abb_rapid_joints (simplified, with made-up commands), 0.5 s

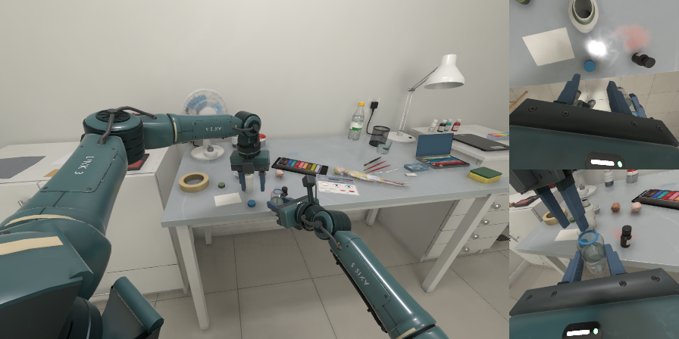R joints 53 -18 -56 52 -125 30 -22, 552 300 63, 39 85 -35, 91 -41 0, 39. L joints 105 53 -113 72 -77 78 44, 553 392 82, 8 -4 -100, 46 -88 7, 50. Torso joints 253. Camera 103 54 457, 70 52 -48, 59 -80 0
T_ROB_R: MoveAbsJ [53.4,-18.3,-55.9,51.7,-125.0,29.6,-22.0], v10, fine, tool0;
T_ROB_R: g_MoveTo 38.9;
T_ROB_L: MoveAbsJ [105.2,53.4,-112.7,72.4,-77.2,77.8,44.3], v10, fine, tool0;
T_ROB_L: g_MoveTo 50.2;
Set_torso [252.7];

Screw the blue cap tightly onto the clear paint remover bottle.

T_ROB_R: MoveAbsJ [53.5,-18.3,-55.9,51.7,-124.8,29.5,-22.2], v10, fine, tool0;
T_ROB_R: g_MoveTo 28.6;
T_ROB_L: MoveAbsJ [100.8,48.2,-114.1,63.8,-76.4,79.5,48.4], v80, fine, tool0;
